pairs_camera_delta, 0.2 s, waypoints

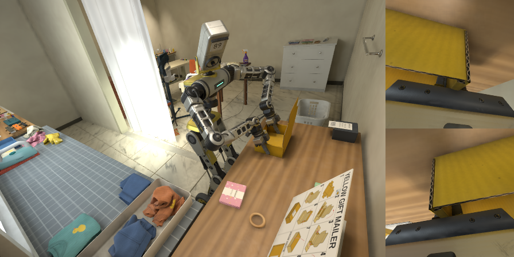R 455 138 1097, 52 84 18, 58 -50 65, 9. L 592 20 1253, 52 84 18, 58 -50 65, 13. Base. Camera 773, -15 -84 -52

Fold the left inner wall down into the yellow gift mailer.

R: position x=+2 y=+3 z=+2 rotation rx=-0.5 ry=+0.6 rz=-0.7 grip=-1 | L: position x=+3 y=+16 z=+8 rotation rx=-0.5 ry=+0.5 rz=-1.3 grip=+12 | base forward=+0 left=+0 turn_left=+0.0
